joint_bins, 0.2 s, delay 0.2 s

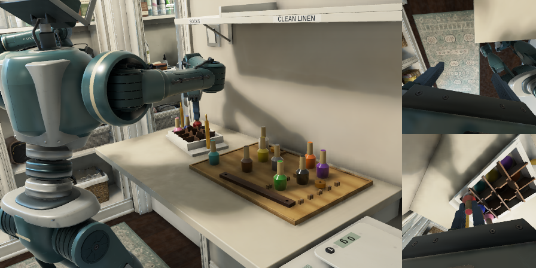R joints 85 13 -84 61 -96 91 109, 573 -69 84, 0 2 -100, -88 -48 -1, 15. L joints 145 74 -119 134 -63 98 -162, 290 282 231, 0 0 -100, -64 -77 0, 110. Torso joints 405. Base. Camera -594 -876 483, 78 53 -32, 54 -84 -8

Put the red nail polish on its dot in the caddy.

128 128 128 128 128 128 128 0 128 128 128 128 128 128 128 255 128 128 128 128
